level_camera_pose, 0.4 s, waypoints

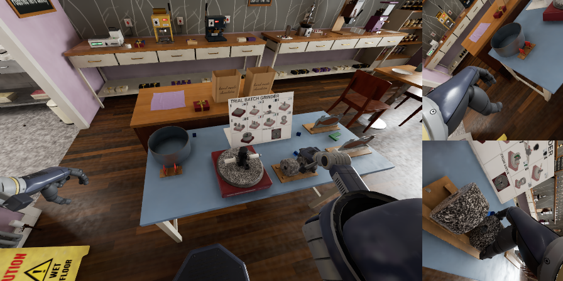R 509 629 425, 42 91 8, -21 0 98, 86, tips 15 -5 125, 24 99 127, 7 93 125, -10 41 57, -22 41 52. L -450 453 196, 0 100 0, -14 0 -99, 49, tips 15 -15 125, 24 -79 125, 6 -79 125, -10 -40 66, -21 -39 60. Base. Camera 691, 0 73 68, 100 0 0
R627657356542591508479500598086t500500500i500500500m500500500r500500500l500500500 L388613299500600500486500401049t500500500i500500500m500500500r500500500l500500500 B500500500

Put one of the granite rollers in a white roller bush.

R625637356542590509479500598071t501536502i498484502m499483498r499501499l500501498 L388613299500600500486500401050
